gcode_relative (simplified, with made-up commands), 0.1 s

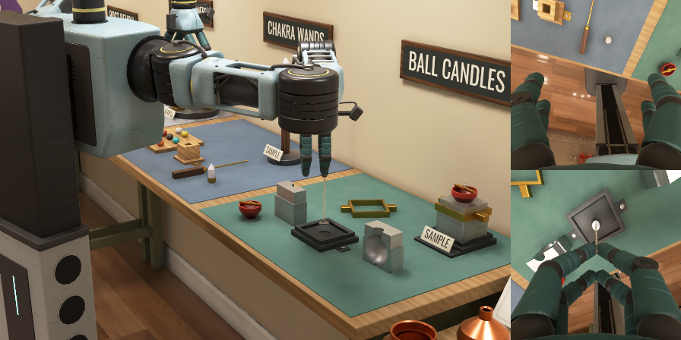R 331 -329 153, 1 0 -100, -72 -70 0, 0, tips 18 -6 131, 19 8 132, -19 7 131, -19 -6 130. L 385 109 295, 0 0 -100, 0 -100 0, 112, tips 19 66 131, 19 -66 131, -19 -66 131, -19 66 131. Camera -776 -1222 643, 68 65 -33, 69 -73 -1

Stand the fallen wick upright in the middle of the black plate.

T1 G91 G1 X-0.1 Y0.0 Z-2.9 A-0.1 B0.5 C0.5 S0.0
